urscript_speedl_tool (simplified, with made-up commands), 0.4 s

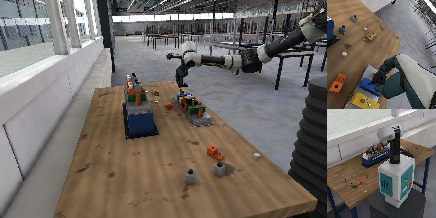R 89 308 1171, 0 100 0, -23 0 97, 22, tips 16 28 124, 23 66 125, 6 66 125, -10 43 56, -22 42 51. Base. Camera 1327, -1 37 93, 100 4 0

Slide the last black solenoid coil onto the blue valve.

speedl(in_tool([-0.001, -0.003, 0.012, 0.00, 0.01, -0.06]), a=5)
rq_move(235)
set_thumb([-0.003, -0.001, 0.000])
set_index([0.000, 0.000, 0.000])
set_middle([0.000, 0.000, 0.000])
set_ring([0.000, 0.000, 0.000])
set_little([0.000, 0.000, 0.000])
set_base([0.000, 0.000, 0.000])
